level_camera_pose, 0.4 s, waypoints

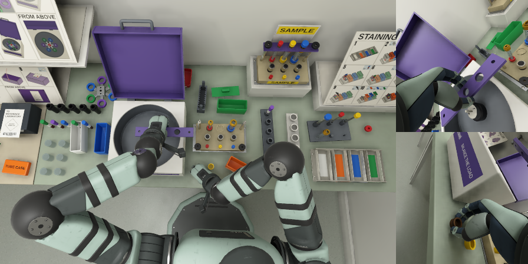R 3 1019 81, 3 100 3, -69 0 72, 17, tips 13 23 104, 20 54 105, 5 53 105, -8 36 47. L -113 833 214, 1 100 -1, -2 -1 -100, 27, tips 12 -18 104, 19 -58 105, 5 -58 105, -8 -36 46. Base. Camera 1036, 0 97 25, 100 0 0
R501755270503600503431500572017t500500500i500500500m500500500r500500500 L472708303501600499498499400027t500500500i500500500m500500500r500500500 B500500500

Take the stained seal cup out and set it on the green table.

R501755270503600503431500572016 L472708303501600499498499400012t501483496i499508498m500509496
